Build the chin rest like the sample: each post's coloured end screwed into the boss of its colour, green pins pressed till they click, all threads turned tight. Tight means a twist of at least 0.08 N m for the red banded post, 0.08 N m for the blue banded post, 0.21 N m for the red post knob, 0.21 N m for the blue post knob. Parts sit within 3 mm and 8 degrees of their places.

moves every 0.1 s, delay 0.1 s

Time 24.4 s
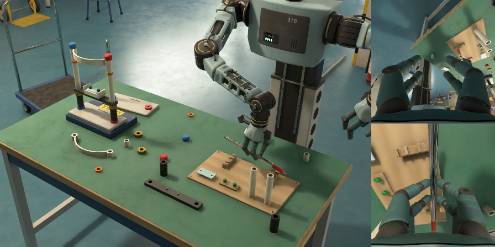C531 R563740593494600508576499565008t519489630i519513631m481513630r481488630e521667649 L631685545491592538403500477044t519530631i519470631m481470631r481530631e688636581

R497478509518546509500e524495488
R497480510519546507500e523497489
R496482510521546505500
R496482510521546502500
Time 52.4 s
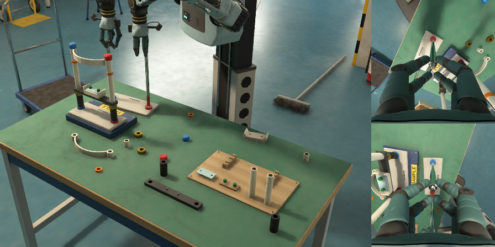C531 R419689725500600500551500586008t519488630i519512631m481506627r481494628e427632801 L455688704500600500491500400009t519512631i519486630m481493629r481507629e498602649

R492499494500569501500t500512495i500481491m500490495r500510495 L508499509501567500500
R491499496500571501500t500511495i500482492m500491496r500509496 L509499509500569500500
R491499498500572501500i500483492r500508496e499498494 L511499507500570500500
R491499500500572501500t500510496m500492497e500496497 L512499505500570500500
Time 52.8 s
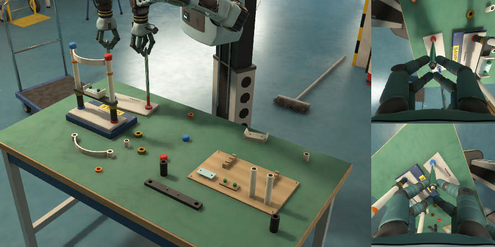C531 R416689723500600500596500529008t518488630i519512631m481506627r481494628e426631799 L456688707501600500427501432009t519512631i519487630m481494628r481506628e496608647

R491499503500572500500i500484493e500497498 L513499503500570500500
R492499505500572500500m500493497r500507497e501496501 L513499501500570500500
R493499507500572500500 L513499498501570500500
R494499508500572501500i500485493 L513499496501570500500
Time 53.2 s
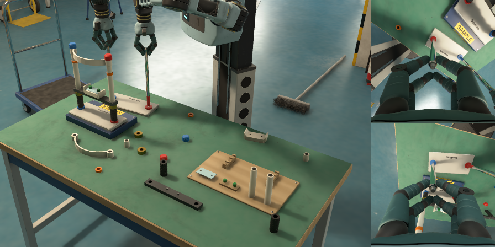C531 R413689723500600500587500450008t518488630i519512631m481506628r481494628e426630799 L459688708501600500400501505009t519512631i519487630m481494628r481506628e495612644

R497499509500572500500t501509497i500485494m500494497r500506497 L512499494501570500500
R499499510500572500500e502498507 L511500492500570500500e504512487
R501499511500572500500i499486494e503497508 L509499490500570501500e504511488
R503499511501572500500m500495498r500505498e503497508 L507500489500570501500e505511488
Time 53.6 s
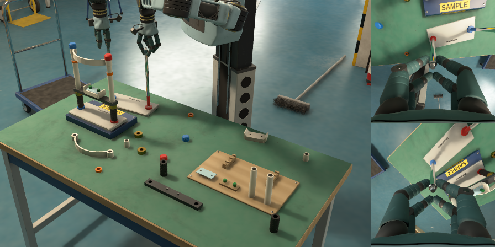C531 R410689726500600500523500403008t519488631i519512631m481506628r481494628e427629801 L463689707501600500434500575009t519512631i519487630m481494628r481506628e495617640

R506499511501572500500t500509497i499487495e503498509 L505499488501570500500e505512488
R508499510500572500500t500508497i499488495m500496498r500504498e503499508 L502499488500570500500
R510499508500572500500i499488495e503498508 L500499488500570500500
R512499507500572500500t500507497i499489495m500497498r500503498e503498507 L498500489500570500500
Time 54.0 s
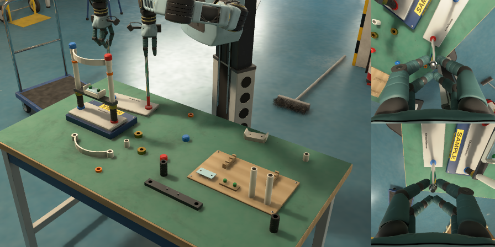C531 R411689730500600500444500417009t519488631i519513631m481506628r481494628e428629804 L464689703501600500507500600009t519512631i519487630m481494628r481506628e497620635

R513500504500572500500m500498499r500503499e502498503 L495500490501570500500
R513500502500572500500i499489495e502497503 L494500491501570500500
R513499500500572500500i499487495m500496499e501497500 L492500493501570500500
R513499498500572500500t500508497i499486494m500495498r500505498e500497497 L491500495500570501500
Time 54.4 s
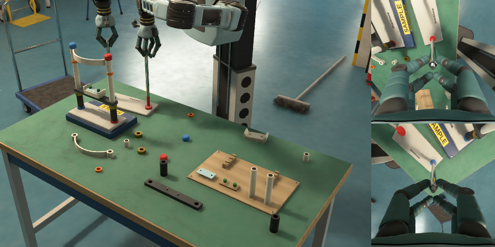C531 R415689732500600500401500484009t518488631i519513631m481507628r481493628e429628807 L462689700501600500576499565009t519512631i519487630m481494628r481506628e498624633

R513499495500572500500i499486494e499497495 L490499497500570501500
R512500493500571500500i499487495e499494494 L490500499500569500500
R510500492500569501500t501507497i499487495m500496498 L491500501500567500500
R508499492500562500500 L492500503500561500500
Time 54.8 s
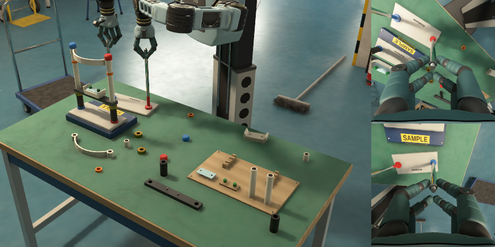C531 R418689731500600500421500561009t518488631i519513631m481506628r481494628e430626806 L459689699501600500600499491009t519512631i519487630m481494628r481506628e497627633

R505499494500544500500i499488495r500504498 L495500503501543500500i500512495m500506497r500494497
R503499496
Ri499487494
Rt500506498i499489496m500498499r500502499
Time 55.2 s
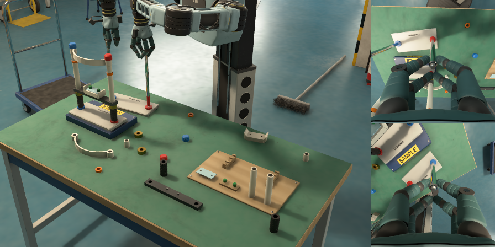C531 R420689729500600500465500594009t519488630i519513631m481506628r481494628e429625804 L457689700501600500580499441009t519512631i519487630m481494628r481506628e495630634

Rt500503499i499492497m500502500r500499500
Ri499494498m500503501r500498501
Rt500501500i499497499m500501501r500499501 L502499500500499501500t500496499i500506498m500503499r500497499
R501500500500498500500t500501500i500499500m500498500r500501500 L502499499500498501500t500499500i500499500m500499500r500499500
R501500501500496500500t500498500i500502500m500500499r500499500 L502499499500496500500t500502500i500498500m500498500r500502500
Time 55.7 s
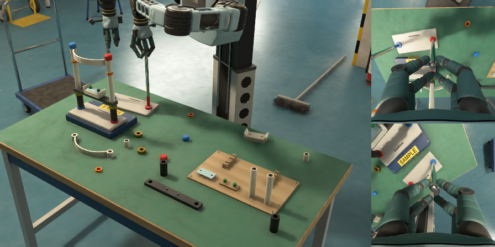C531 R420689729500600500467500594010t519487631i519514631m481509629r481492629e429625804 L457689700501600500580500439009t519512631i519487630m481493628r481506628e495630634

R501500501500495500500t500496500i500504500m500503500r500497500 L502500499500495500500t500504500i500496500m500496500r500504500
R500500502500486500500m500504500r500496500 L503500499500486500500t500504500r500504500
R499499504500470500500t500497500m500504501r500495500 L505500498500471500500m500496500r500505500
R497499506500453500500t500498500m500505501r500494501e501502504 L508499497499454500500t500502500m500495501r500506501
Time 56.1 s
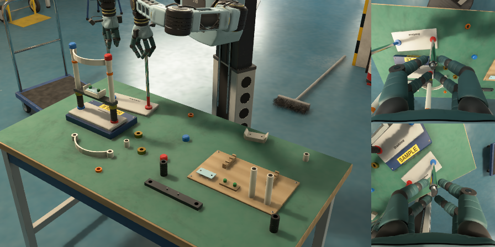C531 R420689729500600500458500591017t519484631i519517631m481511629r481489629e429626805 L457689700500600500585500448017t519516631i519483630m481490628r481510628e496630634

R495499507500440500500m500506502r500494502e501502504 L511499498499441500500m500494502r500506502
R493499506500433500500t500499500e501502504 L512499499500435500500t500501500m500494502r500505502
R491499505500430500500m500504501r500497501 L513499501500431500500t500501500i500499501r500504502e504490499
R490499503500429500500 L512499503500430500500m500497501e503490500
